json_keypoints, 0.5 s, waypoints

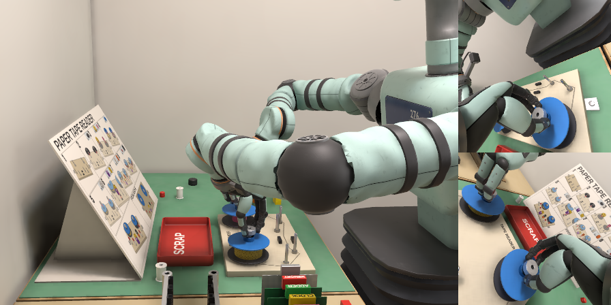R 410 -184 73, -1 0 -100, 94 34 -1, 19, tips 7 23 103, 24 53 104, 4 56 104. L 410 -14 75, 0 0 -100, 76 65 0, 20, tips 17 -23 104, 20 -56 105, 4 -57 105. Base. Camera 530 802 438, -9 -97 -25, -100 8 3
{"right": {"points": [411.3, -184.0, 193.1, 392.1, -191.2, 73.2, 428.7, -177.8, 72.9], "thumb": [6.9, 22.8, 103.1], "index": [23.9, 53.0, 104.0], "middle": [3.7, 55.8, 103.9]}, "left": {"points": [410.0, -14.7, 195.2, 425.7, -1.4, 75.3, 395.1, -27.6, 75.2], "thumb": [16.7, -23.3, 104.4], "index": [19.7, -55.5, 105.3], "middle": [3.6, -56.9, 105.1]}, "base": [0.0, 0.0, 0.000]}

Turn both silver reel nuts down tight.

{"right": {"points": [409.6, -183.8, 194.7, 405.2, -206.9, 74.8, 415.3, -161.4, 74.7], "thumb": [8.1, 19.0, 103.6], "index": [24.4, 57.8, 104.9], "middle": [3.6, 59.6, 104.2]}, "left": {"points": [408.9, -14.6, 196.2, 406.0, 9.2, 76.4, 412.2, -36.6, 76.0], "thumb": [14.9, -20.7, 104.0], "index": [20.9, -59.3, 105.2], "middle": [3.3, -59.8, 105.1]}, "base": [0.0, -0.1, 0.000]}
